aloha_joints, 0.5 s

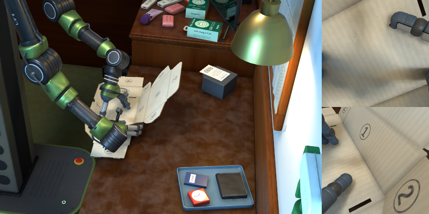R joints 14 10 45 51 -99 -33, 451 -103 728, 41 80 -44, 91 -40 12, 63, tips 0 -39 145, 12 42 147, -12 38 147. L joints -32 -3 80 40 -72 78, 372 -34 717, 15 -4 -99, -49 -87 -4, 126, tips 0 76 145, 12 -74 146, -12 -76 146. Torso joints 686. Base. Camera 697 -1549 1955, -7 79 -61, 99 12 4
[-0.559, -0.046, 1.397, 0.693, -1.257, 1.365, 1.00, 0.000, 0.076, 0.145, 0.012, -0.074, 0.146, -0.012, -0.076, 0.146, 0.250, 0.166, 0.788, 0.897, -1.724, -0.579, 0.50, 0.000, -0.039, 0.145, 0.012, 0.042, 0.147, -0.012, 0.038, 0.147, 0.686, 0.000, 0.000, 0.000]

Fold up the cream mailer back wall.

[-0.534, -0.038, 1.344, 0.734, -1.247, 1.303, 0.94, 0.000, 0.073, 0.147, 0.012, -0.074, 0.146, -0.012, -0.065, 0.150, 0.270, 0.057, 0.924, 0.869, -1.636, -0.756, 0.36, 0.000, -0.039, 0.145, 0.012, 0.027, 0.145, -0.012, 0.038, 0.147, 0.685, 0.000, 0.000, 0.000]
